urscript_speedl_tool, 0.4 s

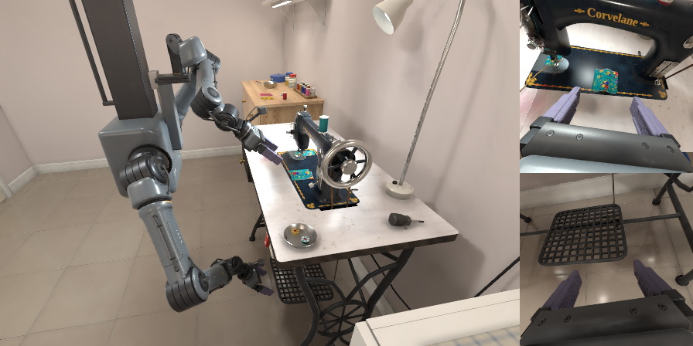R -1 990 740, 64 74 18, 26 0 -96, 94. L 43 381 800, 74 67 7, 9 0 -100, 90. Base. Camera 1238, -2 50 87, 100 3 0

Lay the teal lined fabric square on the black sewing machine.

speedl(in_tool([0.000, 0.000, 0.000, 0.00, 0.00, 0.00]), a=5) # right
rq_move(1) # right
speedl(in_tool([-0.006, 0.002, -0.025, -0.01, 0.01, 0.00]), a=5) # left
rq_move(0) # left
set_base([0.000, 0.000, 0.000])
